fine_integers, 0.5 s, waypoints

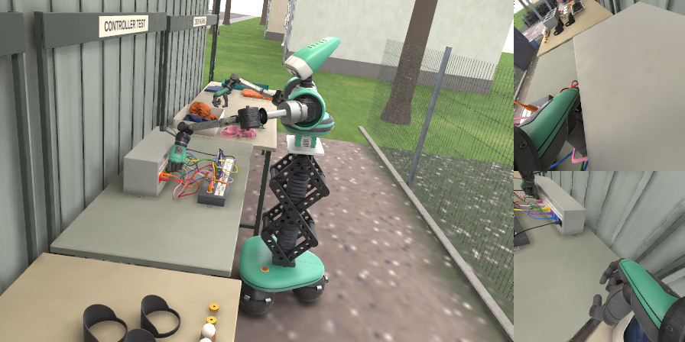R 487 -413 1036, -14 25 -96, 87 49 0, 12, tips 17 28 106, 17 66 108, 6 44 74, -10 41 65, -21 39 60. L 619 368 882, 22 -9 -97, 10 -99 11, 0, tips 13 -36 105, 18 -58 108, 6 -45 63, -10 -43 56, -22 -42 51. Base. Camera 230 2149 1646, -1 -93 -36, -99 -4 13
48735,-41324,103647,-14501,-24886,-2135,1210,1721,2803,10611,1726,6641,10797,618,4385,7445,-978,4056,6548,-2145,3908,5978,61894,36780,88223,30172,1777,3358,34,1261,-3599,10532,1834,-5803,10770,613,-4464,6252,-976,-4338,5609,-2161,-4164,5122,0,0,0

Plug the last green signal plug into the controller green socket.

49017,-41422,103465,-14489,-24847,-2067,1227,1687,2711,10683,1700,6658,10785,626,4316,7386,-985,4055,6513,-2091,3925,5895,61472,36930,88239,30233,1530,3398,307,1245,-3367,10519,1821,-5947,10815,611,-4466,6243,-983,-4349,5567,-2122,-4170,5135,68,-14,-27
